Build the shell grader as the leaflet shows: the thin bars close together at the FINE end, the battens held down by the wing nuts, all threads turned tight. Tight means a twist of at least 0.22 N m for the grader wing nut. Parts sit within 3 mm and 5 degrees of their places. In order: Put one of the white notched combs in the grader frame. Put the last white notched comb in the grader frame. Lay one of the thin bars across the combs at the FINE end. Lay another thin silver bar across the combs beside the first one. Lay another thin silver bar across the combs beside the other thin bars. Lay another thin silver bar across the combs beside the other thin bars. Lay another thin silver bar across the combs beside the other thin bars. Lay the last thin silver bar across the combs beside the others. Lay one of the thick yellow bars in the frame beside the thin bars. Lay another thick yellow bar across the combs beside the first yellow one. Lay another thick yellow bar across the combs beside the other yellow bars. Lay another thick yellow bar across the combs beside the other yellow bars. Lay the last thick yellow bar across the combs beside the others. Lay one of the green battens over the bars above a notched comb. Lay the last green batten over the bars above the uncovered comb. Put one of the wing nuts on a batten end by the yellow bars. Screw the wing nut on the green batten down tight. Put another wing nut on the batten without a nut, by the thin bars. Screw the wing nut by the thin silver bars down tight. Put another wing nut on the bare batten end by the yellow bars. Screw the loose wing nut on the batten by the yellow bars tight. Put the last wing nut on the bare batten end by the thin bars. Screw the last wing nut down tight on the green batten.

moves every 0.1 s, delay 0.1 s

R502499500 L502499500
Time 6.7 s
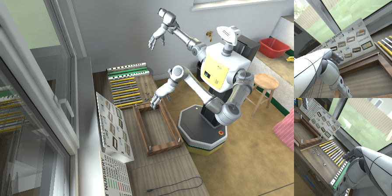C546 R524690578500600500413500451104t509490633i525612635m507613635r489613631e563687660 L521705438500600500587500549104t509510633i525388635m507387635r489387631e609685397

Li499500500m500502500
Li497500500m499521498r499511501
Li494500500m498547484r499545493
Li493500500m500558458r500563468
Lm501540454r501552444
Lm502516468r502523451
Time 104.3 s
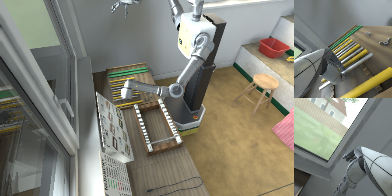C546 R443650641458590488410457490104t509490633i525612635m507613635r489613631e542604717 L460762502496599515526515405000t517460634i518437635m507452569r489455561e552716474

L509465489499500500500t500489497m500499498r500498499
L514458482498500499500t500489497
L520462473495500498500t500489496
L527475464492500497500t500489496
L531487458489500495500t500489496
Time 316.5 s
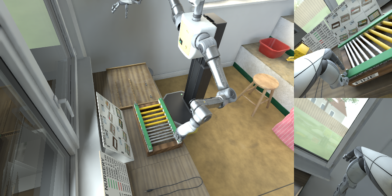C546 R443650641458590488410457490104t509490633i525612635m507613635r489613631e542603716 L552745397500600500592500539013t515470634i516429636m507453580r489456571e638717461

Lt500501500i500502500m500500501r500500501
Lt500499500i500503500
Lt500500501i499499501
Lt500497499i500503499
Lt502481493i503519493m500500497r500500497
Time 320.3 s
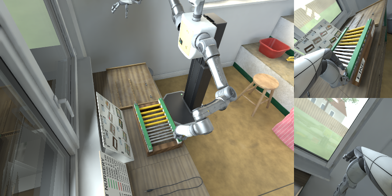C546 R443650641458590488410457490104t509490633i525612635m507613635r489613631e542603716 L552745397500600500592500462010t516468634i517431636m507453580r489456572e629704450

Lt500501500i500502500m500501500r500501500
Lt500499500i500502500
Lt500496499i500504499m500500501r500500501
Lt502478492i504521491m500500497r500499498
Lt500500501i500499501m500499500r500499500
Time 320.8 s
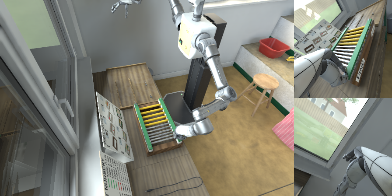C546 R443650641458590488410457490104t509490633i525612635m507613635r489613631e542603716 L552745397500600500592500462000t517460632i518439634m507453580r489457571e629704450

Lt499500501i500502500
Lt499496499i500507498m500500498r500500498
Lt500490497i501511496r500500497
L501499501500503500500t499505502i499494502m500500501r500500501
L501499501500518500500t498509503i498491503
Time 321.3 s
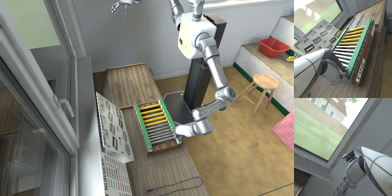C546 R443650641458590488410457490104t509490633i525612635m507613635r489613631e542603716 L552745397500600500592500460000t517457633i518441634m507453578r489456569e629704449

L501500501500534500500t498510502i498490502
L500499500500541500500t499505501
L499498501500533500500t500499500i500500499
L500497501500517500500i500502500
Li500502500
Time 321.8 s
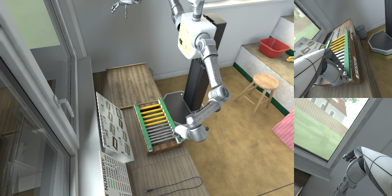C546 R442650641458590488410457490104t509490633i525612635m507613635r489613631e542603716 L552746396500600500559501419007t516466635i516433636m507452580r489456572e614697444

Li500502500
Lt501497499
Li501503499
Lt501496499
L500498502500506500500t501496499i501503499e493494497
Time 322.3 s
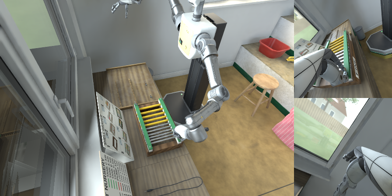C546 R443650641458590488410457490104t509490633i525612635m507613635r489613631e542604717 L552745396500600500559500419006t516466635i517434636m507453580r489456572e613696444

L500498502500514500500i500503499e486486494
L500498501500518500500t501495498e482483494
L500497502499518500500e483484493
L500497502499518500500e482486494
L500497502500519500500t501495499e479487496
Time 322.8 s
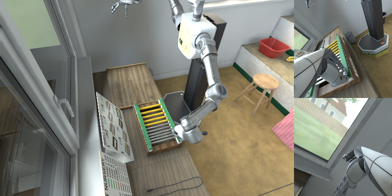C546 R443650641458590488410457490104t509490633i525612635m507613635r489613631e542604717 L552745397500600500536500407006t516465634i517434635m507453580r489456572e607690442

L499497502500517500500i500503500e480488497
L499497502499515500500
L500497502499510500500t501494499e490494498
hold
Li500503499
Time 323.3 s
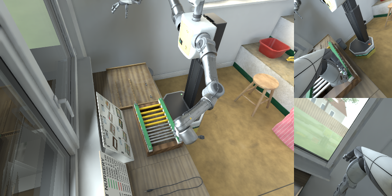C546 R443650641458590488410457490104t509490633i525612635m507613635r489613631e542604717 L552745397500600500512500401005t516465635i517435636m507453580r489456572e600685440

L500498502500500500500t501494499
hold
Lt501494498
Lt501497498i500499498
Lt500502498i500494498
Lt499507499i500489499
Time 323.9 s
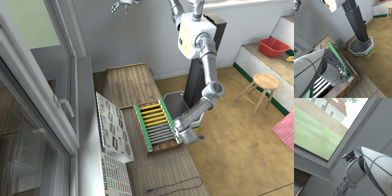C546 R443650641458590488410457490104t509490633i525612635m507613635r489613631e542604717 L552745397500600500512500401006t516465634i517434635m507453580r489456572e600685440

L500497502t498511499i499485499
Lt498512500i499491501
hold
Lt499503501
Lt500500501i500501501
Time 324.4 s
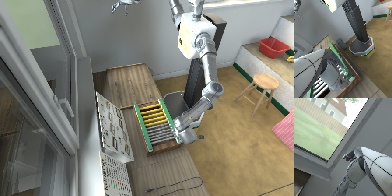C546 R443650641458590488410457490104t509490633i525612635m507613635r489613631e542604717 L551745397500600500511500401026t514478633i516420635m507453580r489456572e600685440

hold
Lt500499500i500501500
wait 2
L501499501500484500500e515492498
L501499501500471500500t500499500i500502500
L502497501500478501500t501496500i500505500
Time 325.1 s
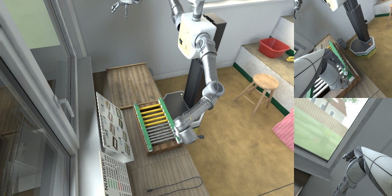C546 R442650641459590488410457490104t509490633i525612635m507613635r489613631e542604717 L552745397501600500526500404025t514478634i516421635m507453580r489456572e606683440

L501497502t501492500i500508500
Lt501490500i500510500
L500499501500500500500t501490500
Lt500491498i501510497m500500499r500500499
Lt500502500i500501500m500501500r500501500
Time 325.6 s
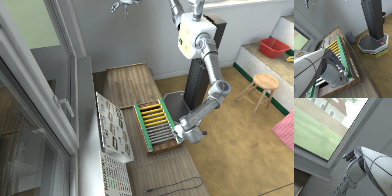C546 R443650641458590488410457490104t509490633i525612635m507613635r489613631e542604716 L551745397500600500538500408008t516466634i516432635m507453580r489456572e609682440

Lt500501501i500501501
Lt500491498i501507498m500500499r500500499
Lt503472490i505526489m500500497r500500497
L500499502500503500500t500501501i500499501m500500501r500499500
L500499502500518500500t499498500i500501500m500500501
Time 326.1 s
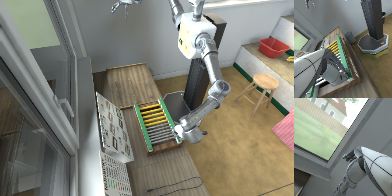C546 R443650641458590488410457490104t509490633i525612635m507613635r489613631e542604717 L552745397500600500538500408000t517460633i518440633m507453579r489457570e609682440

L500499502500534500500t500496499i501505499m500500498r500499498e460499499
L499500501500542500500t500494498i501508497e456489499
L498499501499544500500t500492497i501510496m500500496r500500497e463485498
L499499501499544499500t500496499i501507498m500500497r500500497e471483499
L499499502500542499500t500499500i501505499m500500497r500500497e481486501
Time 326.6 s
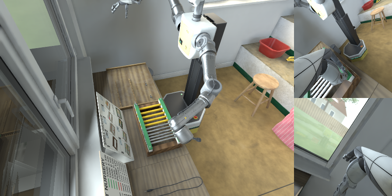C546 R443650641458590488410457490104t509490633i525612635m507613635r489613631e542603716 L552745397499600500483500401000t517457632i517438634m507453576r489456568e594679439

L499499502500532500500t499501500i500503499m500500497r500500497
L499499502500521500500t499502500i500503499m500500497r500499498e495495500
L499499502500511500500t499502501i500502499m500500499
Lt499503501m500500501r500500501
Lm500500503r500501503
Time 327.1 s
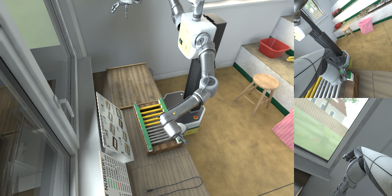C546 R443650641458590488410457490104t509490633i525612635m507613635r489613631e542603717 L552745396500600500438500421000t517458633i517435635m507453572r489455564e589674439

Li500502500
hold
Lt500501500i500501500m500500499r500500499
Li500500499r500499498
hold
L499499503t500502500i500499499m500500499
Li500499500
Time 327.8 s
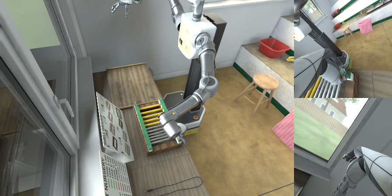C546 R443650641458590488410457490104t509490633i525612635m507613635r489613631e542603717 L552745396500600500438500421000t517458632i517433635m507453574r489455565e590674439

Lt499505501i500497500
Lt498512501i500493500m500500502r500501502
Lt497519501i500488500m500501503r500501504
Lt496522501i499489500m500501504r500501505
Lt498514500i500495500m499501503r500501504
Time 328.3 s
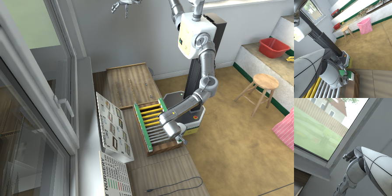C546 R443650641458590488410457490104t509490633i525612635m507613635r489613631e542603717 L551745397500600500438500422023t514476633i516421635m507454576r489456568e590674439

Lt500503500m499499503
Lt500496500m500499503
Lm500499502r500500501
hold
hold
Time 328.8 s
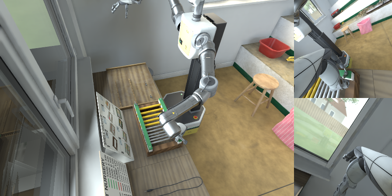C546 R443650641458590488410457490104t509490633i525612635m507613635r489613631e542603717 L552745397500600500438500422025t514478634i517420635m507453580r489457571e590674439

L501499501500484500500
L501499501500471500500
L501499501500478500500t501496500i500504500
Lt501493500i499507500
Lt502490500i500510500
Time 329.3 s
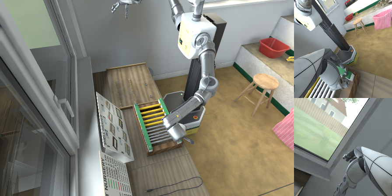C546 R443650641458590488410457490104t509490633i525612635m507613635r489613631e542603717 L552745396500600500462500408020t514474634i517424635m507453580r489457571e590674439

Lt501491500i500511500
Lt500499500i501503500
Lt501485496i502516495m500500498r500500498
Lt500501500i500501500m500500501r499500500
Lt500500501i499500501m500500501r500500501
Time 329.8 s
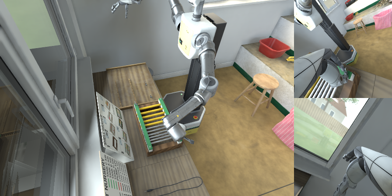C546 R443650641458590488410457490104t509490633i525612635m507613635r489613631e542603717 L551745397500600500462500408000t517461632i518438633m507453579r489457570e590674439

Lt499500500i500501500m500500501r500500501
Lt502479493i504520492m500500497r500499497
Lt504465484i507533483r500500497
Lt499502501i499498501m500500501r500500501
Lt500491497i501510496m500500499r501500500
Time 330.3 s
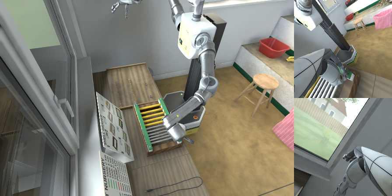C546 R443650641458590488410457490104t509490633i525612635m507613635r489613631e542603717 L552745397500600500462500407000t518454631i518441633m507453578r489456569e590674439

L500499502500502500500t501484493i504520490m500500497r500500497
L500499502500512500500t500487495i503518492r500500497
L500499502500523500500t499492497i502512495m500500497r500500497
L500499502500528500500t499496498i501509496m500500497r500500497
L500499502500529500500t499500500i501505498m500500497e500496500
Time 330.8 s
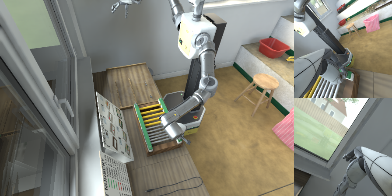C546 R443650641458590488410457490104t509490633i525612635m507613635r489613631e542603717 L552745396500600500439500420000t518454631i518440634m507453574r489456566e590674439

L500499502500524500500t498504501i500502499m500500497r500499497
L500499502500517501500t498504501m500500497r500499497e500492499
L500499503500510501500t499503501m500500497
L500499503t499500500i502510497m500500497r500499498
Lt500493497i503516494m500499498
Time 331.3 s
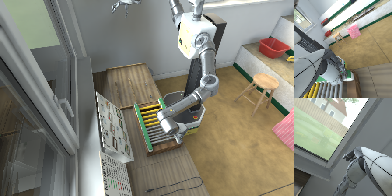C546 R443650641458590488410457490104t509490633i525612635m507613635r489613631e542603717 L552745396500600500421500438000t518455631i517436634m507453570r489455562e591671439

Lt500492497i503518494m500499498r500498499
Lt500494498i502513496r500499499
Lt500498500i501504499m500501500r500501500
Lt500501500i500499500m500501501
Li500499500r500501501
Lt500502500i500499500
Lt500503500i500499499
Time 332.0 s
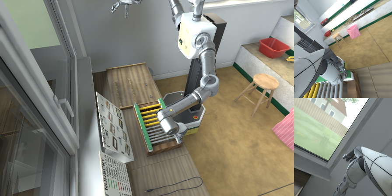C546 R443650641458590488410457490104t509490633i525612635m507613635r489613631e542603717 L552745396500600500421500438000t518455631i517434635m507453569r489455561e591671439

Lt499505501i500497500
Lt498513502i500492500m500500502r500501503
Lt496522503i500486500m500500505r500501506
Lt495528503i499489500m500500504r500501506
Lt496523502i499495501m500501508r500501506
